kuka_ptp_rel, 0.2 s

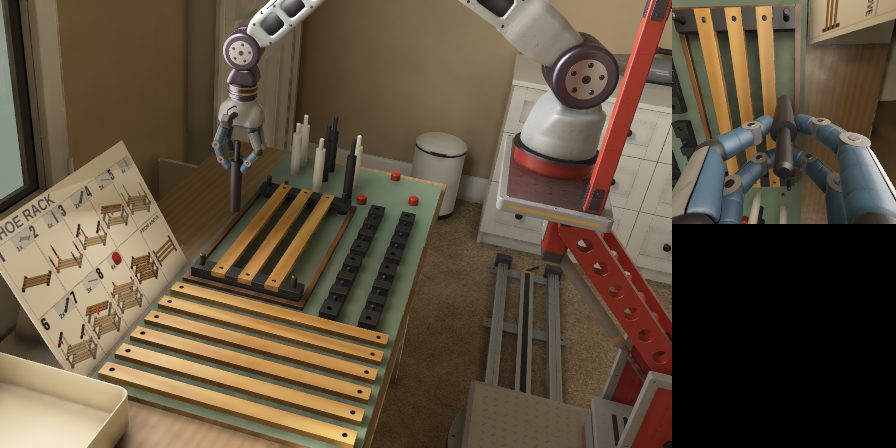R joints -11 56 81 0 43 11, 817 120 211, 0 0 -100, 100 0 0, 18, tips 18 -17 146, 18 17 146, -18 5 142, -18 -6 142. Torso joints 573. Base. Camera 327 1425 855, 17 -86 -49, -96 -25 11

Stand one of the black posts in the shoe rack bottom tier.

PTP_REL {A1 -3.74, A2 1.40, A3 -3.01, A4 0.00, A5 1.62, A6 3.73}
GRIP(3.1)
